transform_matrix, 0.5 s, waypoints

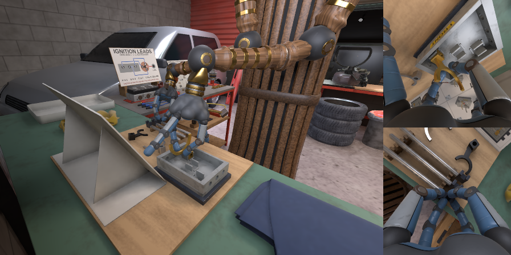R 238 -482 49, 58 14 -80, -13 -96 -26, 26, tips 0 -21 178, 16 -1 176, 1 24 178, -12 0 176. L 476 -173 90, 27 -5 -96, 11 99 -2, 17, tips 0 18 179, 145 0 158, 0 -18 179, -143 0 160. Base. Camera 876 114 395, -77 -48 -42, -54 84 3
right matrix: 0.807 -0.128 0.577 0.238 -0.250 -0.958 0.138 -0.482 0.535 -0.256 -0.805 0.049; gripper: 0.026; thumb: 0.000 -0.021 0.178; index: 0.016 -0.001 0.176; middle: 0.001 0.024 0.178; ring: -0.012 0.000 0.176
left matrix: -0.957 0.108 0.270 0.476 0.098 0.994 -0.051 -0.173 -0.274 -0.023 -0.962 0.090; gripper: 0.017; thumb: 0.000 0.018 0.179; index: 0.145 0.000 0.158; middle: 0.000 -0.018 0.179; ring: -0.143 0.000 0.160
base: 0.000 0.000 0.000

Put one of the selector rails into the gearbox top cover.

right matrix: 0.805 -0.128 0.579 0.240 -0.252 -0.958 0.138 -0.482 0.537 -0.257 -0.803 0.069; gripper: 0.010; thumb: 0.000 0.000 0.165; index: -0.007 0.002 0.160; middle: -0.002 -0.009 0.157; ring: 0.015 -0.001 0.158
left matrix: -0.942 0.099 0.321 0.453 0.056 0.989 -0.140 -0.166 -0.331 -0.114 -0.937 0.138; gripper: 0.016; thumb: 0.000 0.018 0.178; middle: 0.000 -0.018 0.178; ring: -0.147 0.000 0.157
